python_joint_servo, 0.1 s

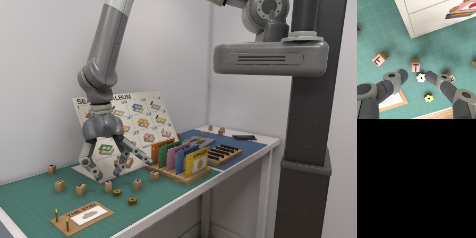R joints -23 61 22 107 136 -30 35, 418 311 869, -3 -5 -100, -55 -83 6, 29, tips 0 -28 175, 30 125 157, 0 25 178, -30 125 157. Torso joints 957. Base. Camera -97 837 1176, 46 -87 -20, -88 -47 1
arm.servo_j([-0.395, 1.068, 0.379, 1.868, 2.367, -0.526, 0.608])
arm.gripper.move(0.029)
arm.move_thumb(0.000, -0.028, 0.175)
arm.move_index(0.030, 0.125, 0.157)
arm.move_middle(0.000, 0.025, 0.178)
arm.move_ring(-0.030, 0.125, 0.157)
torso.move(0.957)
base.move(0.000, 0.000, 0.000)

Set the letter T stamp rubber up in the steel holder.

arm.servo_j([-0.392, 1.063, 0.377, 1.876, 2.360, -0.515, 0.608])
arm.move_thumb(0.000, -0.027, 0.175)
arm.move_index(0.030, 0.124, 0.158)
arm.move_ring(-0.030, 0.124, 0.158)
